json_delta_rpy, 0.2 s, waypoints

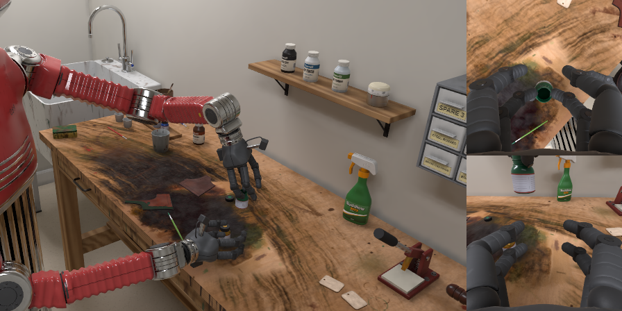R 646 75 105, 60 78 -17, 79 -61 0, 52, tips 18 -34 147, 18 34 147, -18 34 147, -18 -34 147. L 682 145 204, 37 -4 -93, -13 -99 -1, 46, tips 18 31 147, 18 -31 147, -18 -17 145, -18 17 145. Camera 722 -995 874, -7 89 -45, 99 10 5

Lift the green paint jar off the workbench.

{"right": {"position": {"x": 0.0, "y": 0.7, "z": 0.2}, "thumb": {"thumb_x": 0.0, "thumb_y": -0.2, "thumb_z": 0.0}, "index": {"index_x": 0.0, "index_y": 0.5, "index_z": 0.1}, "middle": {"middle_x": 0.0, "middle_y": 0.5, "middle_z": 0.1}, "ring": {"ring_x": 0.0, "ring_y": -0.6, "ring_z": 0.1}}, "left": {"position": {"x": -6.9, "y": -30.6, "z": 5.0}, "rotation": {"roll": -0.9, "pitch": 0.1, "yaw": -18.1}, "grip": 0.36, "thumb": {"thumb_x": 0.0, "thumb_y": -0.1, "thumb_z": -0.9}, "index": {"index_x": 0.0, "index_y": 0.2, "index_z": 0.2}, "middle": {"middle_x": 0.0, "middle_y": 15.1, "middle_z": -6.7}, "ring": {"ring_x": 0.0, "ring_y": -15.2, "ring_z": -6.7}}}
